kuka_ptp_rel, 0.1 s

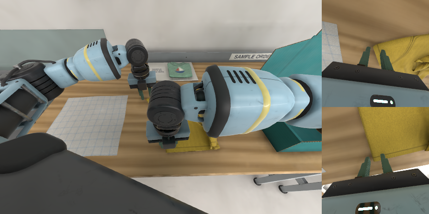R joints 130 2 -96 108 94 -86 82, 364 53 33, 3 -7 -100, 39 -92 7, 30. L joints 113 43 -76 97 85 -93 76, 553 221 29, 2 -7 -100, 39 -92 7, 29. Torso joints 310. Base. Head 20 50. Camera 216 26 406, 61 22 -77, 34 -94 0

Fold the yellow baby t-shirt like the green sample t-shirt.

R: PTP_REL {A1 -0.21, A2 -0.02, A3 -0.21, A4 0.01, A5 -0.27, A6 0.15, A7 0.04}
L: PTP_REL {A1 -0.19, A2 -0.18, A3 -0.09, A4 -0.13, A5 -0.20, A6 0.19, A7 0.03}
